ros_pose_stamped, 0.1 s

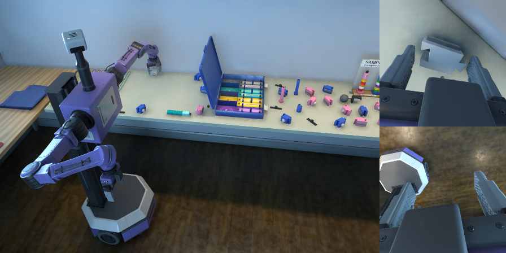R 350 -482 250, 0 0 -100, 0 -100 0, 94. L 110 864 37, -9 18 -98, 88 47 0, 83. Base. Camera 876 -1230 1298, -18 74 -65, 98 19 -5
right_pose: {position: {x: 0.3496, y: -0.4818, z: 0.2499}, orientation: {x: -1.000, y: 0.000, z: 0.000, w: 0.000}}
right_gripper: {position: 0.0940}
left_pose: {position: {x: 0.1101, y: 0.8635, z: 0.0365}, orientation: {x: -0.514, y: -0.852, z: -0.052, w: 0.086}}
left_gripper: {position: 0.0830}
base: {forward: 0.0000, left: 0.0000, turn_left: 0.000}

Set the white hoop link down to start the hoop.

right_pose: {position: {x: 0.3496, y: -0.4814, z: 0.2502}, orientation: {x: -1.000, y: 0.000, z: 0.000, w: 0.000}}
left_pose: {position: {x: 0.1101, y: 0.8637, z: 0.0363}, orientation: {x: -0.514, y: -0.852, z: -0.052, w: 0.086}}
left_gripper: {position: 0.0430}
base: {forward: -0.0002, left: 0.0000, turn_left: 0.000}
